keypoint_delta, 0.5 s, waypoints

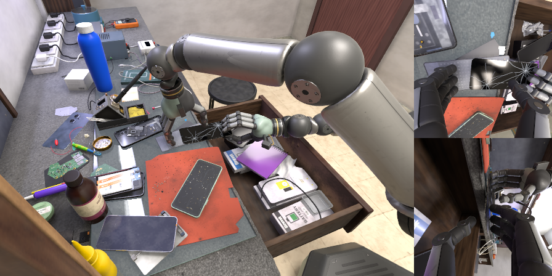R 78 519 568, -99 12 1, -12 -99 0, 25, tips 0 -22 145, 23 21 146, 0 21 146, -23 21 146. L -51 482 529, 20 98 8, 91 -22 34, 95, tips 0 58 145, 23 -56 146, 0 -56 147, -23 -56 147. Camera 514, 2 70 72, 100 -2 0

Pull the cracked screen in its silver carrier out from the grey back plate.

R501505501501505501500496501t500500500i500500500m500500500r500500500 L498507498510495504503503502t500500500i500500500m500498500r500504502
